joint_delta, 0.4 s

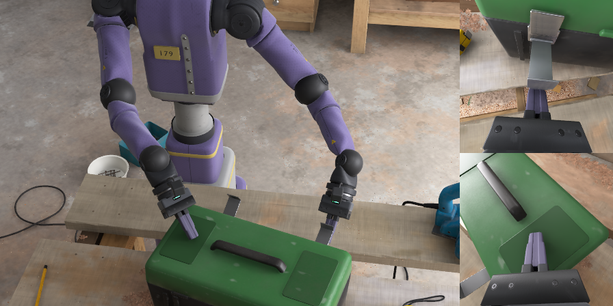R joints 61 -8 -55 43 -136 39 -4, 520 124 194, 56 54 -63, 69 -72 -1, 0. L joints 12 45 4 58 -92 45 -62, 403 408 96, 74 -19 -65, -25 -97 0, 0. Torso joints 419. Camera 1582 453 1422, -72 -16 -67, -18 98 -4

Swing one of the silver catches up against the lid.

R500495500484506497491501 L519541493593435535644501
